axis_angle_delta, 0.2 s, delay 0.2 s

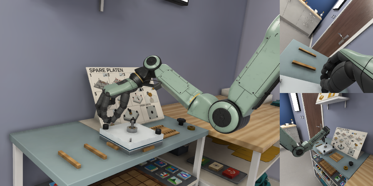R 619 194 103, 14 16 -98, 29 94 19, 13, tips 19 40 148, 32 72 150, 8 72 149, -13 51 67. Base. Camera -92 691 377, 73 -66 -19, -65 -75 9

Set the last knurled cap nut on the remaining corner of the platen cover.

position: -9.3 -2.0 -1.0; rotation: -0.60 0.57 0.56 8.3; gripper: 0.0; thumb: 0.2 1.9 -0.6; index: -0.2 -1.0 -0.3; middle: -0.1 -0.8 -0.3; ring: 0.0 -0.1 0.1
base: 0.0 0.0 0.0
